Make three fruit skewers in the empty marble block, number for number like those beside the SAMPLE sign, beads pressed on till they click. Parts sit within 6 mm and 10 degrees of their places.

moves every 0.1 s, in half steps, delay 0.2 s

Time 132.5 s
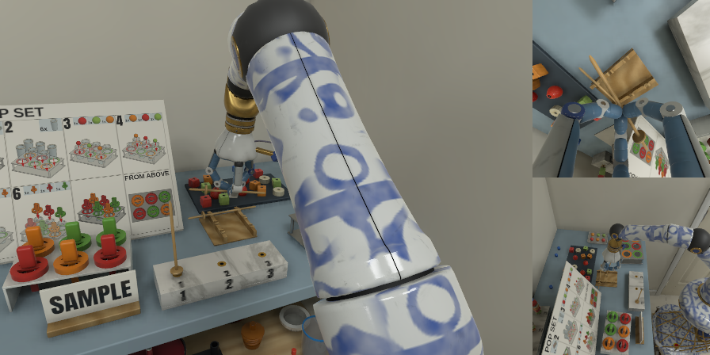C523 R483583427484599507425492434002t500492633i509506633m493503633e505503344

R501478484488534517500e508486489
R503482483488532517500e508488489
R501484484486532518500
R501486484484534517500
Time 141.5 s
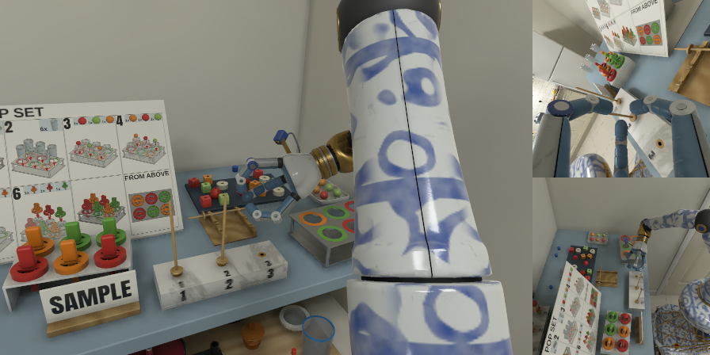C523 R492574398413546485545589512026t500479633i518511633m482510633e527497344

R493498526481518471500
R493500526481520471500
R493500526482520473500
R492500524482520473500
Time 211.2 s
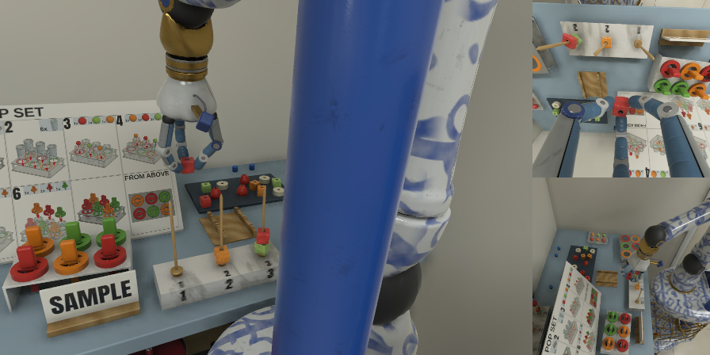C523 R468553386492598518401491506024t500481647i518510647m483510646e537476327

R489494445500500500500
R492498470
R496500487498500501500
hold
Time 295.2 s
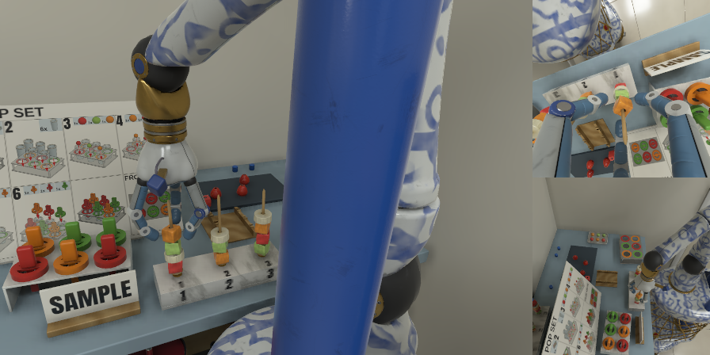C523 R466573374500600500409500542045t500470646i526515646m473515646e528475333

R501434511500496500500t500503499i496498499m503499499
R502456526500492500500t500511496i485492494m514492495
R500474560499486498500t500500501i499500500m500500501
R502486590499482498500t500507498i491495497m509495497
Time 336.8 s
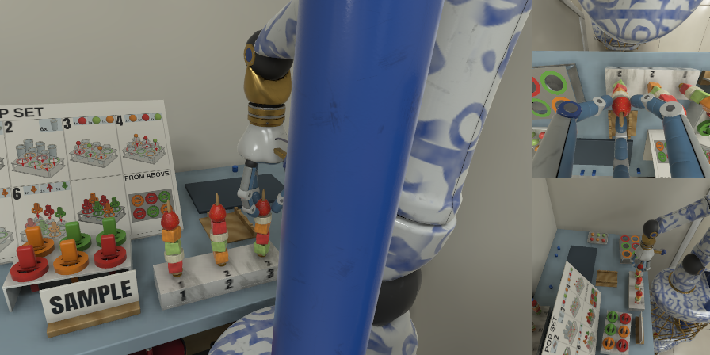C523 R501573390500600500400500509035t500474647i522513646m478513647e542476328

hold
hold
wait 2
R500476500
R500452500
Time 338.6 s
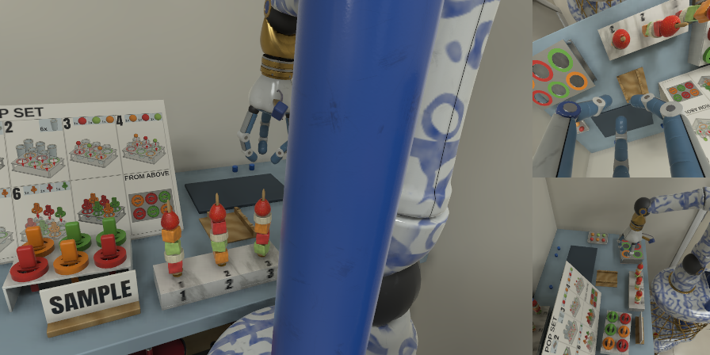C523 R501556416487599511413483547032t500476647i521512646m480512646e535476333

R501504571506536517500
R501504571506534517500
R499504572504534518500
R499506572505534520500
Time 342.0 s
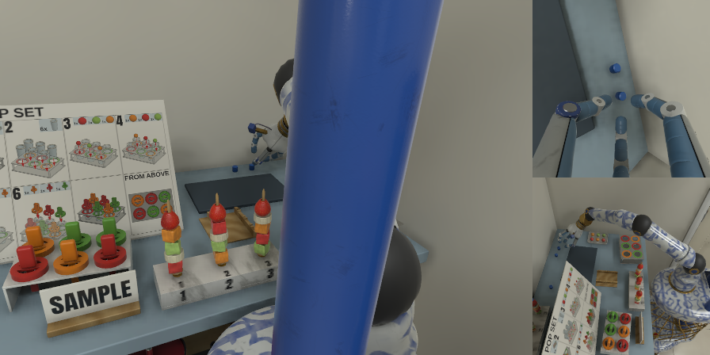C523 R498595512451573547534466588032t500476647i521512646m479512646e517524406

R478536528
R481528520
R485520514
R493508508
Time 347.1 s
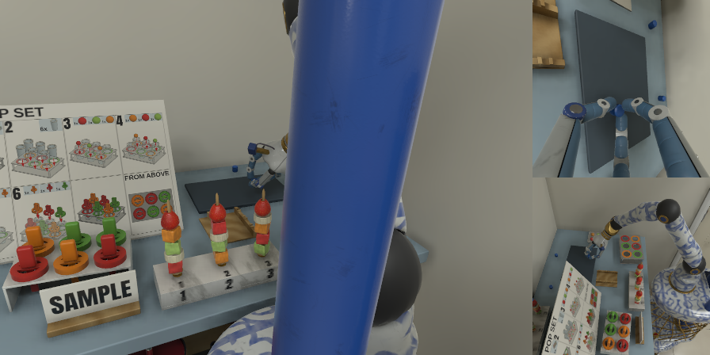C523 R496596467444573538518466592013t500483646i509505647m485509646e517495384

R502524499
R500516500
R500508500
hold
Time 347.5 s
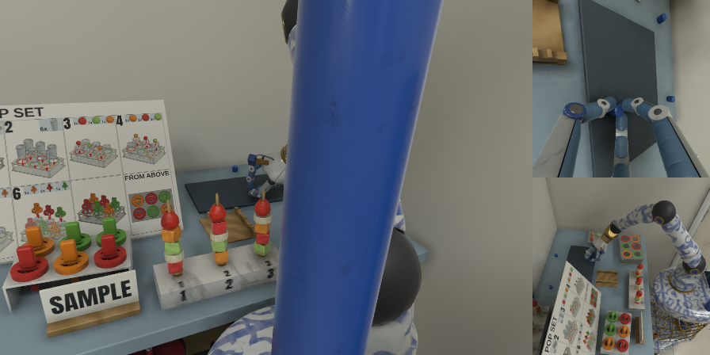C523 R496601467444573538519466592013t500483646i509505647m485509646e517498386

hold
Rt500502499m503498499
Rt500501500i499500500m501499500
Rt500499500i501500500m499500500
Rt500498500i501501500m499500500
Rt500498500i502501500m498501500
Rt500497500i502501500m498501500
Rt500495501i503502500m496502500
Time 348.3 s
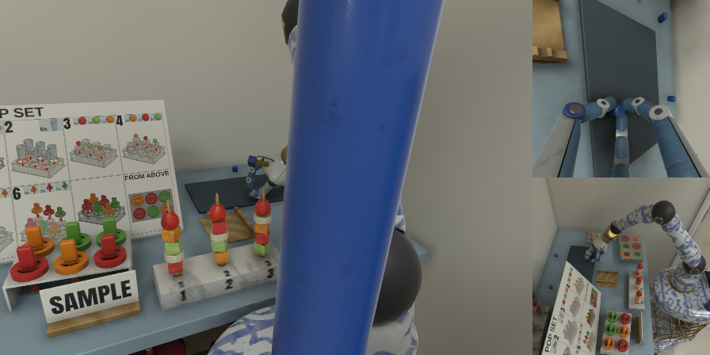C523 R496601467444573539519466592016t500483646i510506647m484510646e517498386

Rt500494501
Rt500493501m499501500
hold
Rt500492502i504502500m498501500
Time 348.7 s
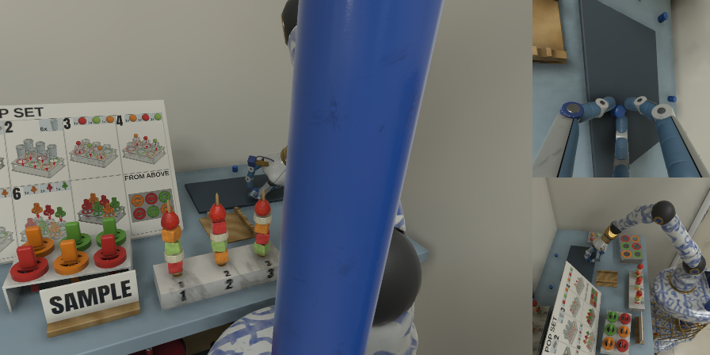C523 R496601467444573539519466592023t500480645i513508647m481512646e517498386

R500500500t500485502i511506500m493503500
R500498500t500484502i511506500m494502500
R499498498t500484502
R499498498t500487502
Rt500489502
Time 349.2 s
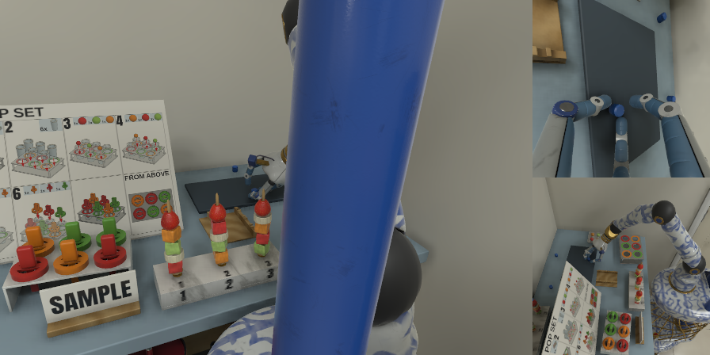C523 R497601467444573539519466592039t500472645i522513647m476514646e517498386

Rt500491502
hold
Rt500493502
Rt500494503
hold
R497500499t500495503
R498484501
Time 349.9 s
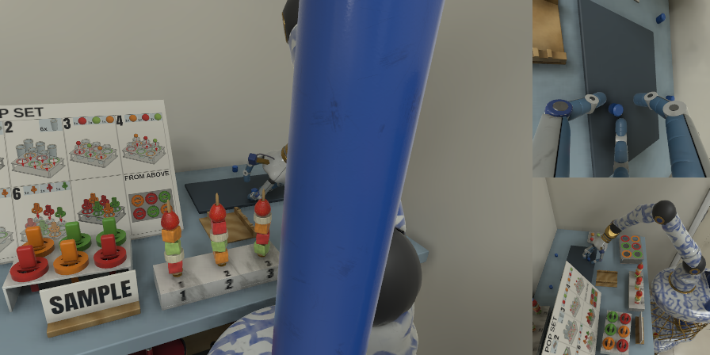C523 R497600467444573538519466592044t500468646i525514647m475514646e517497386

R498464501t500500501i497498500m502499500
R500448500t500509499i495497500m504498500
R500448500500500496500t500511498
R498460501497496488500t500509498i496498499m504498500
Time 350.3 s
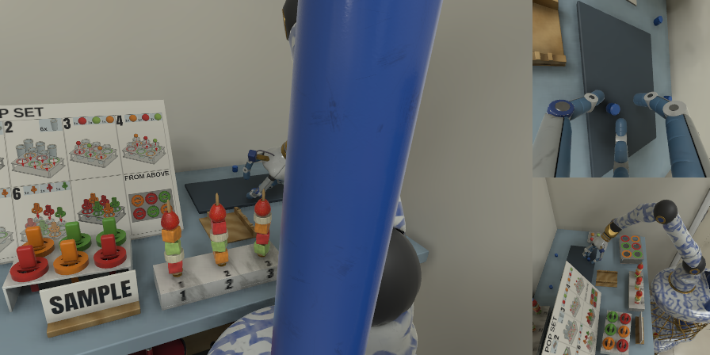C523 R496595467444573538519466592044t500466648i523514647m476514646e518495382

R498472501492492479500t500505498i496498498m503498499
R499482503489490474500t500512495i485491493m514492494
R499486503490488469500t500501500i499499500m502499500
R497492504489488468500t500507498i491495496m510494496
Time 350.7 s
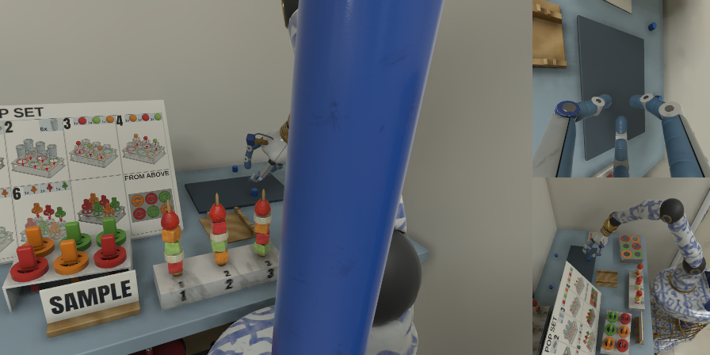C523 R496588467450580534512468594028t500477646i518510645m481511646e514492379

R496496502486488467500t500496503i507504504m495503503
R496498502486486467500t500498502
R499498503485486469500i507504503
R499500503485486469500m497502501
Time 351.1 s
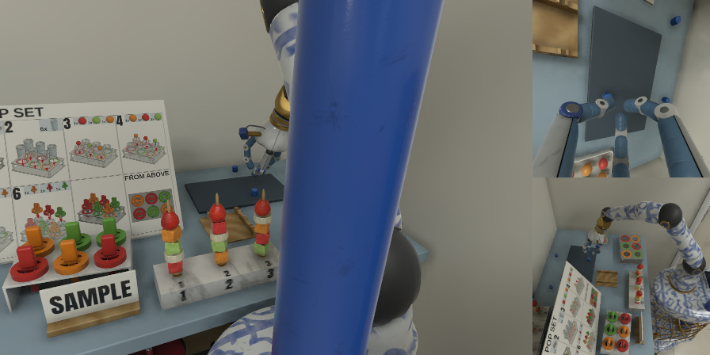C523 R496587467467592522496475597018t500481646i514508645m486508645e507495380

R497504504485486469500
R496510502483486470500
R498514501482486473500
R498518501488490479500
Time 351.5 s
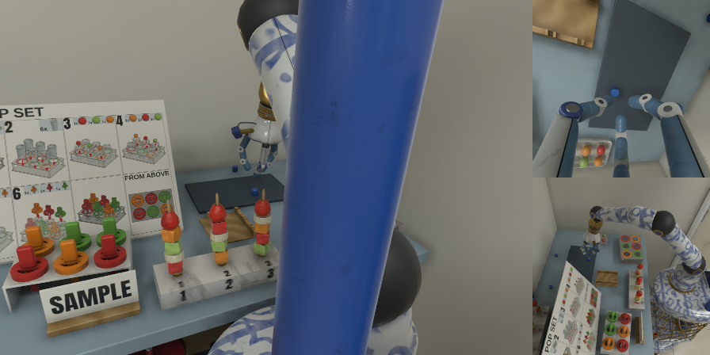C523 R496587467487599510481488598026t500479647i518511647m482511646e500502384

R498520501491492487500
R498514501
R501508502498498496500
hold
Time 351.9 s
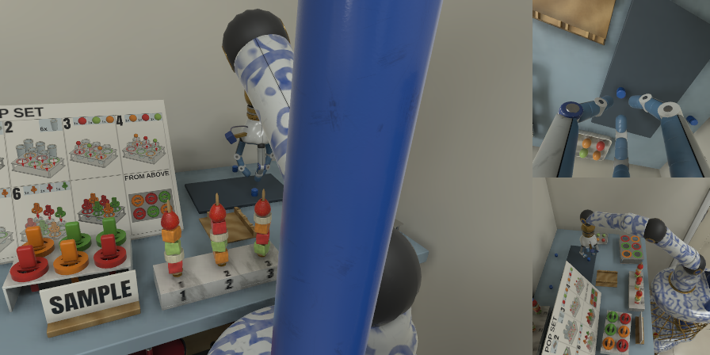C523 R497591467500600500473500596027t500479647i518511647m482511646e497508388

hold
hold
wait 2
R497516499
R497530499499500503500e491512504
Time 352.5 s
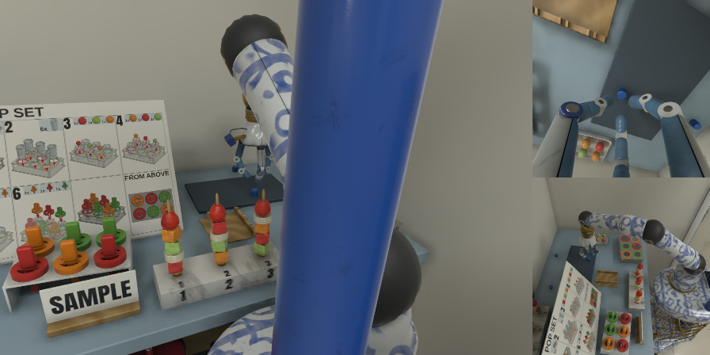C523 R497592467501600500473500596027t500479647i518511647m482511646e496508388

R497542499
R500542500
R502534499
R502524499
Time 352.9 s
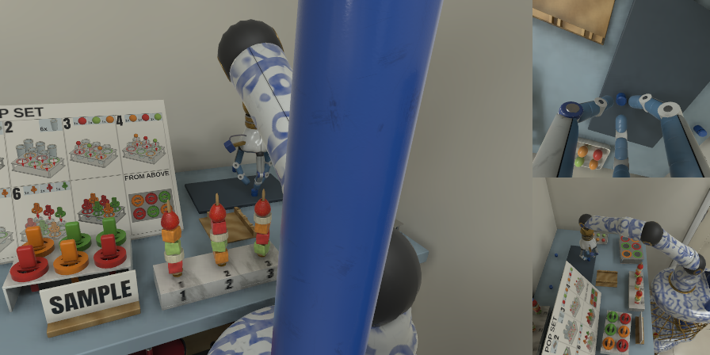C523 R496598467499600500473500596027t500479647i518511647m482511646e495511389

R500512500
hold
hold
Rt500503500i498499500m502499500
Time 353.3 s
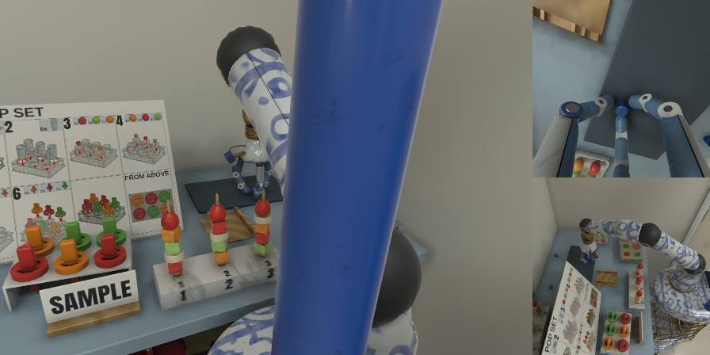C523 R496603467499600500473500596027t500479647i518511647m482511646e494512390

Rt500505500i496498500m504497500
R500500500t500505500
Rt500505500i496497500m504497500
Rt500505500i496497500m504498500
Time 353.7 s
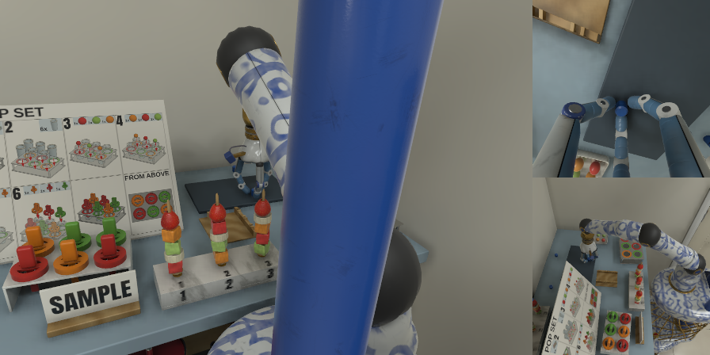C523 R496603467499600500473500596019t500483647i516509647m485509647e494512390

Rt500505500i496497500m504498500
Rt500502499i498499499m502499499
Rt500505497i494497496m506496496
hold
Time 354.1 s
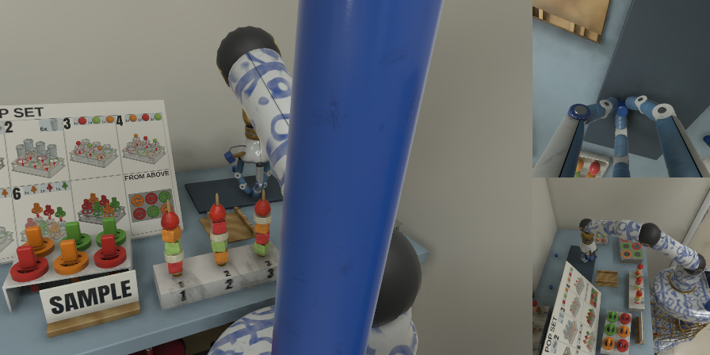C523 R496602467499600500473500596014t500486648i514508647m486508647e494512390

hold
Rt500504498
hold
hold
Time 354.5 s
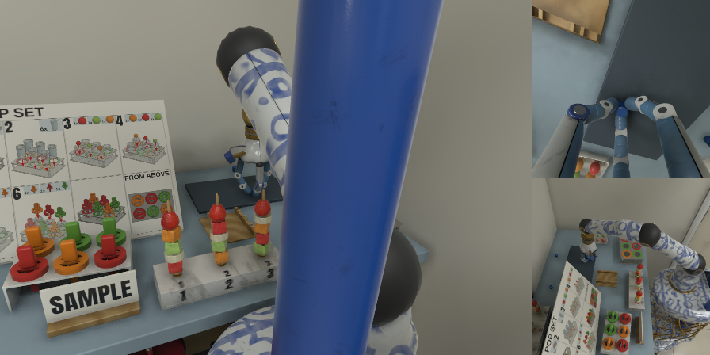C523 R496603467499600500473500596013t500487647i513507646m487507646e494512390

R499478498
R499452498
R501424497
R501408497500498500500
R501396488500494500500
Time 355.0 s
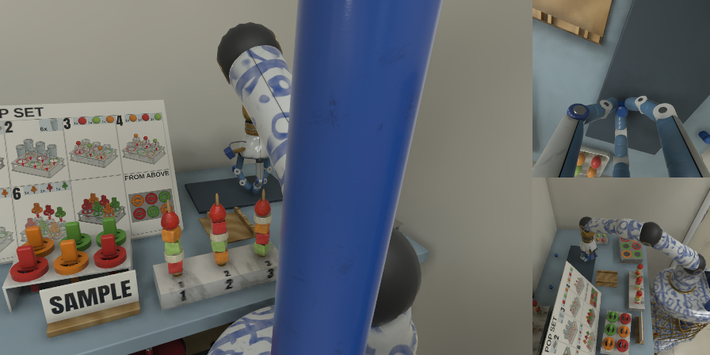C523 R496596466499600500473500596013t500486647i513507646m487507646e496509388

R503396479499492498500
R503400465499490498500
R503408452498488501500e510454448
R503418434498482501500
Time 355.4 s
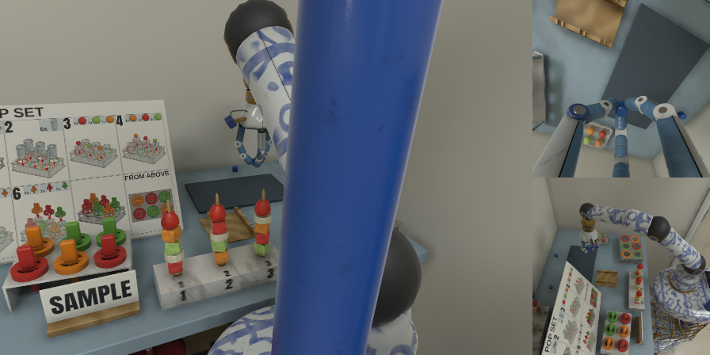C523 R497575463500600501469499595013t500486647i513507646m487507646e499500381

R505432420497478499500
R506446408497474499500i495498498
R505458402497470499500
R505468397499468498500
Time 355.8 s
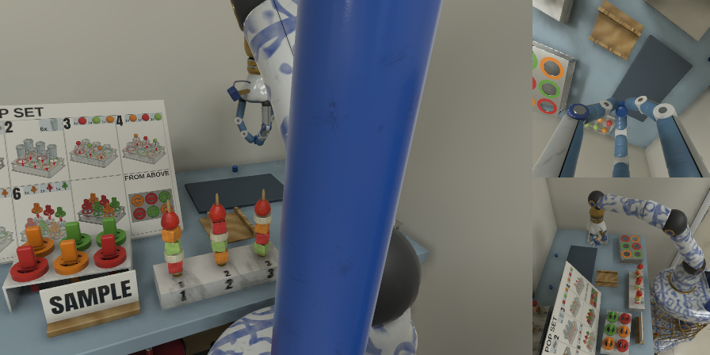C523 R497559449499600501456499590013t500486647i513507646m487507646e504488365

R506478395499468498500
R505486393497468499500
R505492393497468499500
R505498393497472499500
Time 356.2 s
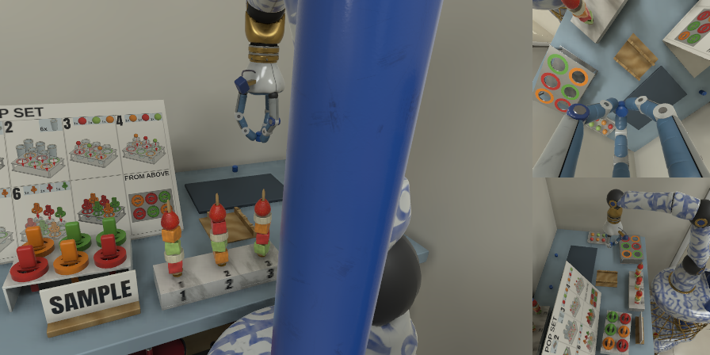C523 R499553428499600501437499578013t500487647i513508646m487507646e519478346

R505504393497474499500
R505508393497478499500
R504512400497480499500
R504512422497486499500
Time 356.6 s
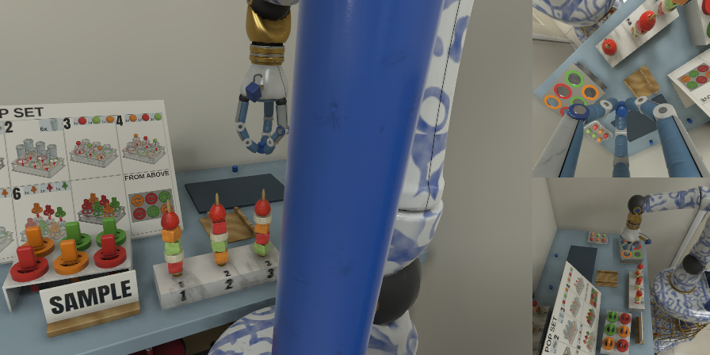C523 R500552405500600501423499564013t500487647i513508646m487507646e541476332

R501512448497492499500e543510483
R499508471497496499500
R500504487
hold
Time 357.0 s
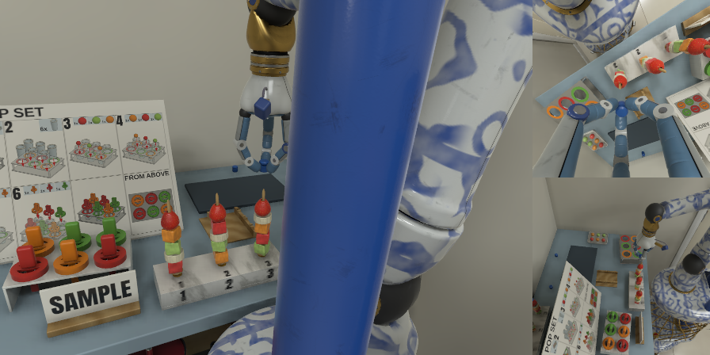C523 R501555391500600501418499557013t500487647i513508646m487507646e551478327

hold
hold
R499500498
hold
hold
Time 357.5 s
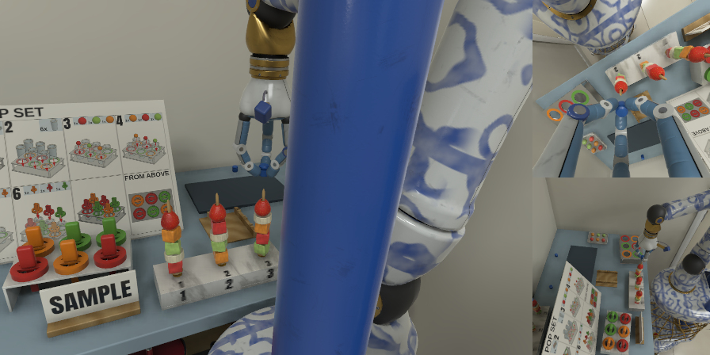C523 R501555390500600500418500557013t500487647i513508646m487507646e551478327

hold
R500510496503500496500
R500518491505500493500
R500522491504500494500
R500524496
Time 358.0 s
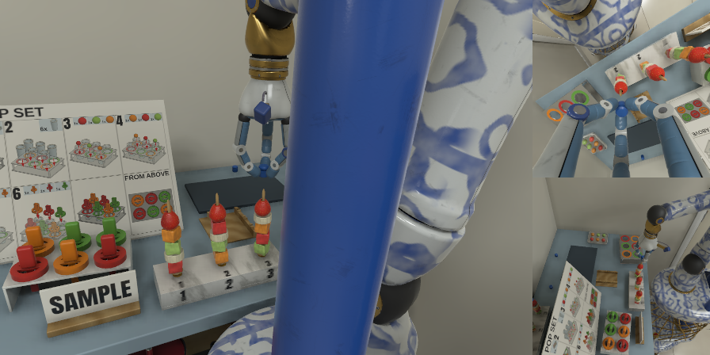C523 R501556389502600501418501557013t500487647i513508646m487507646e551478326

R502522499
R501520502
R501516502
R501516502
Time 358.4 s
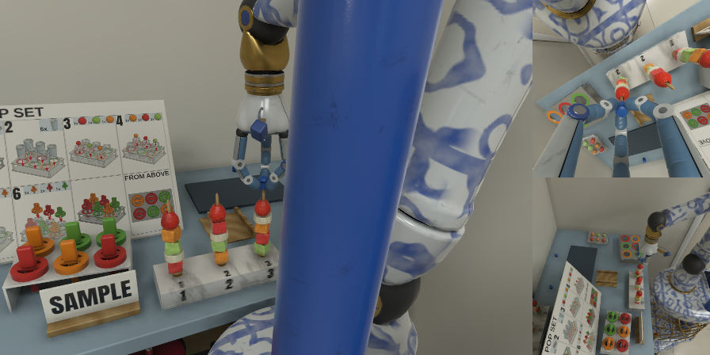C523 R502561388504600502418502557013t500487647i513508646m487507646e550478327

R500516500i496497499
R500514500
hold
R501506502
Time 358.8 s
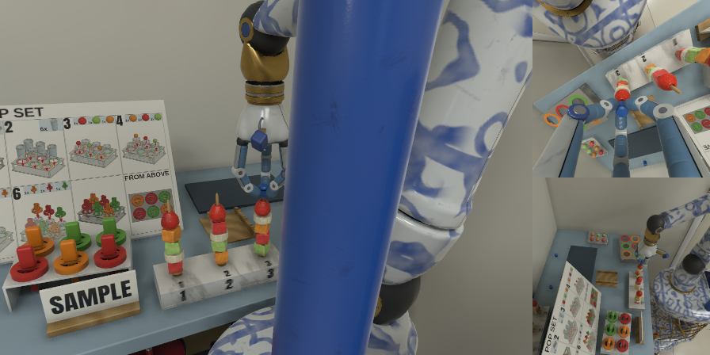C523 R502564388504600502418502557013t500487646i513507646m487507646e549478327

hold
hold
hold
hold
Ri495498497m505497498
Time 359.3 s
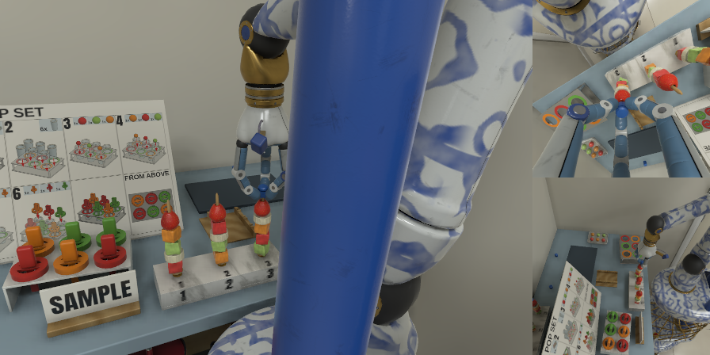C523 R502565389504600503418502557013t500487646i513507647m487507646e549478327

hold
hold
R502498499
R502490499
R500490500
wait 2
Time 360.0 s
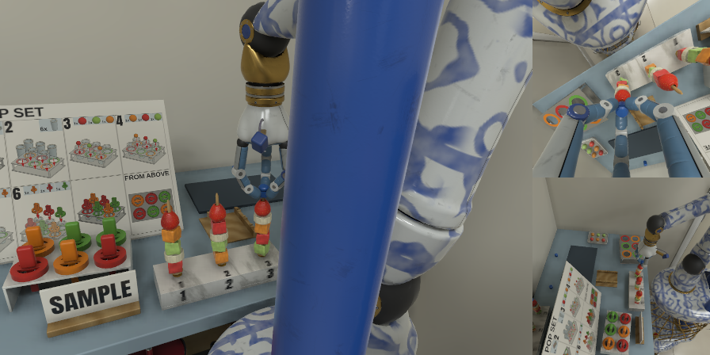C523 R502564389504600502418502557013t500487646i513507646m487508646e550478327

hold
hold
Ri494499498
hold
hold
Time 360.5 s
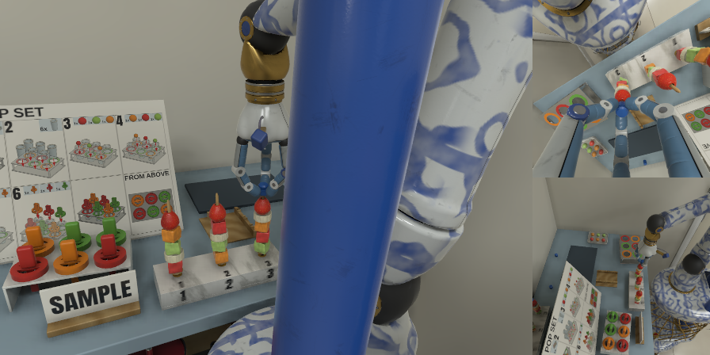C523 R502563389504600502418502557013t500487646i513508646m487508646e550478327

hold
Rt500503499i496498499m504498499
R501498502502500499500
R503498505505500497500i496498498m505497498
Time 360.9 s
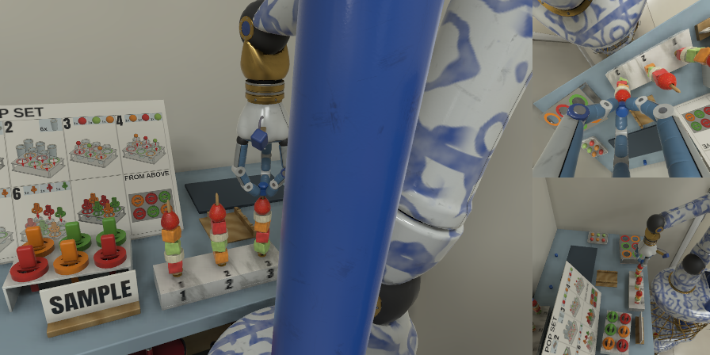C523 R502563389504600502418502557014t500487646i513508647m487508646e550478327

R505500511507500496500
R506500513508500498500
R505502511508500498500
R503506505
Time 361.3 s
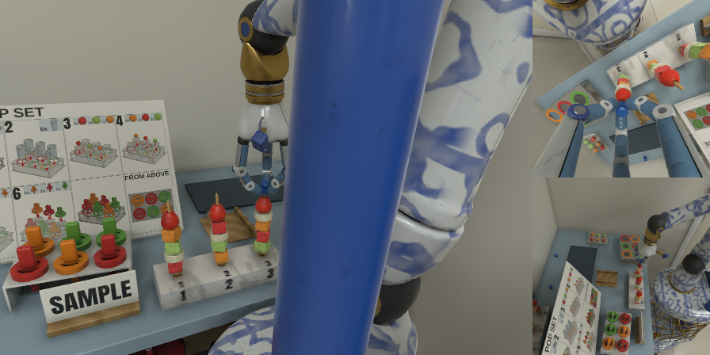C523 R503563391505600507418501557014t500487647i513508647m486508647e550478326

R501508502
hold
Rt500501499i498499499m503498498
Rt500499500i500500501m501500500
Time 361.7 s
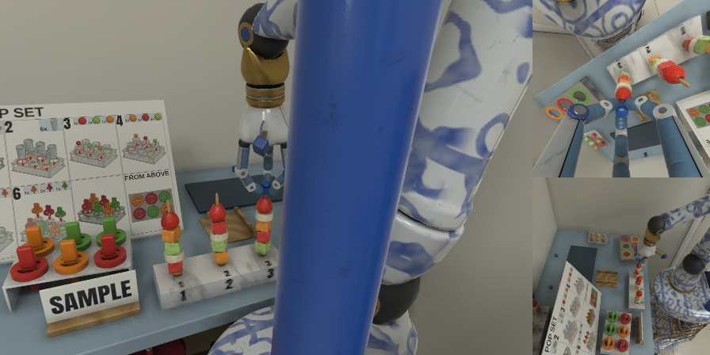C523 R503564391506599509418500557014t500487647i513508646m486508647e550478326

Ri501501500m499501500
R500502500t500498500i502501500m498501500
Rt500498500i502501500m498501500
Rt500497500i503502500m498501500
Rt500493500i505503500m495503500
Rm496502500
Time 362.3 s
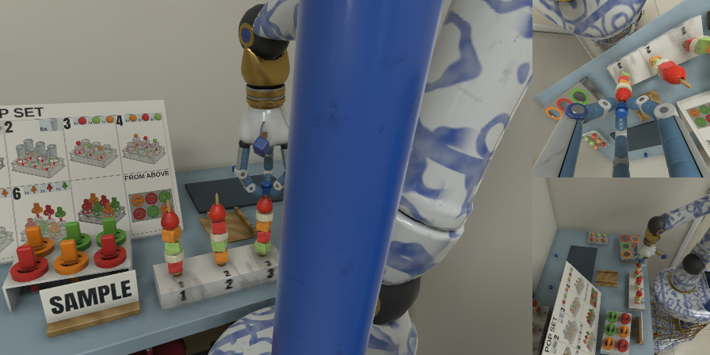C523 R503565391506599509418500557019t500484647i515509647m484509647e550478326

hold
Rt500498500
hold
hold
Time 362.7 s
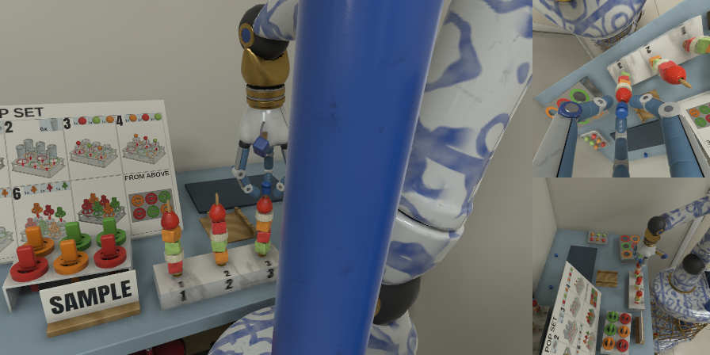C523 R503565391506599509418500557030t500477647i520512647m480511647e550478326

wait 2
R500476500
R499454503t500499500i501500500m499501500
R498444510503506501500
R494450525504514503500
R488472557507524505500
